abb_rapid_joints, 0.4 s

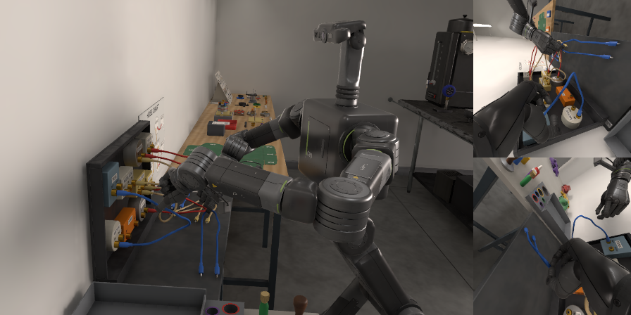R joints 46 47 -62 134 39 -66 4, 376 -86 955, 36 -9 -93, 39 92 6, 0, tips 17 38 107, 19 53 108, 6 45 63, -10 43 56, -22 42 51. L joints 83 53 -81 97 118 -46 -99, 531 129 1076, 65 -30 -70, 42 91 0, 13, tips 17 -27 106, 17 -67 108, 7 -43 74, -10 -40 66, -22 -39 60. Torso joints 347. Base. Camera 586 1119 1513, -23 -93 -29, -97 22 4
T_ROB_R: MoveAbsJ [46.1,47.5,-61.8,133.8,39.2,-65.9,4.1], vmax, fine, tool0;
T_ROB_R: g_MoveTo 0.0;
T_ROB_R: Set_thumb [17.0,38.4,107.2];
T_ROB_R: Set_index [18.8,53.5,108.5];
T_ROB_R: Set_middle [6.4,44.9,62.6];
T_ROB_R: Set_ring [-10.2,42.5,55.9];
T_ROB_R: Set_little [-21.8,41.6,51.2];
T_ROB_L: MoveAbsJ [83.4,52.7,-80.8,97.0,118.2,-46.2,-99.3], vmax, fine, tool0;
T_ROB_L: g_MoveTo 13.1;
T_ROB_L: Set_thumb [16.9,-26.9,106.4];
T_ROB_L: Set_index [17.4,-66.6,107.9];
T_ROB_L: Set_middle [6.5,-43.4,73.8];
T_ROB_L: Set_ring [-10.1,-40.1,65.9];
T_ROB_L: Set_little [-21.8,-38.6,59.6];
Set_torso [347.4];
Set_base [0.0,0.0,0.0];

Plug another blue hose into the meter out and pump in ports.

T_ROB_R: MoveAbsJ [55.1,31.5,-60.1,132.0,37.4,-84.7,21.0], vmax, fine, tool0;
T_ROB_R: g_MoveTo 0.4;
T_ROB_R: Set_thumb [18.2,46.7,102.8];
T_ROB_R: Set_index [20.1,45.8,104.0];
T_ROB_R: Set_middle [6.4,44.6,63.3];
T_ROB_R: Set_ring [-10.6,43.1,55.6];
T_ROB_R: Set_little [-21.4,41.5,51.2];
T_ROB_L: MoveAbsJ [83.4,52.7,-80.7,97.0,118.2,-46.2,-99.3], vmax, fine, tool0;
T_ROB_L: g_MoveTo 13.3;
T_ROB_L: Set_thumb [17.1,-26.4,106.5];
T_ROB_L: Set_index [17.1,-66.5,107.7];
T_ROB_L: Set_middle [6.5,-43.4,74.0];
T_ROB_L: Set_ring [-10.2,-40.3,65.6];
T_ROB_L: Set_little [-21.2,-39.1,59.3];
Set_base [0.2,-0.1,0.0];
